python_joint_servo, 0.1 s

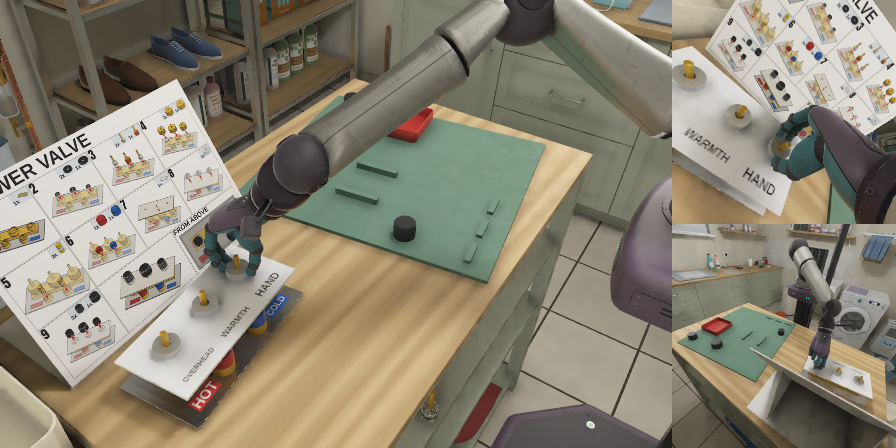R joints -13 65 44 69 95 -42 -111, 634 386 938, 0 0 -100, 96 27 0, 29, tips 15 23 124, 24 67 125, 6 68 125, -10 43 56, -22 42 51. Torso joints 742. Base. Camera 117 830 1577, 45 -62 -64, -81 -59 0
arm.servo_j([-0.220, 1.136, 0.776, 1.205, 1.661, -0.727, -1.929])
arm.gripper.move(0.029)
arm.move_thumb(0.015, 0.023, 0.124)
arm.move_index(0.024, 0.067, 0.125)
arm.move_middle(0.006, 0.068, 0.125)
arm.move_ring(-0.010, 0.043, 0.056)
arm.move_little(-0.022, 0.042, 0.051)
torso.move(0.742)
base.move(0.000, 0.000, 0.000)

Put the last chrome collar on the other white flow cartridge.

arm.servo_j([-0.217, 1.131, 0.777, 1.210, 1.664, -0.728, -1.930])
arm.gripper.move(0.033)
arm.move_thumb(0.015, 0.020, 0.124)
arm.move_index(0.024, 0.070, 0.125)
arm.move_middle(0.006, 0.071, 0.125)
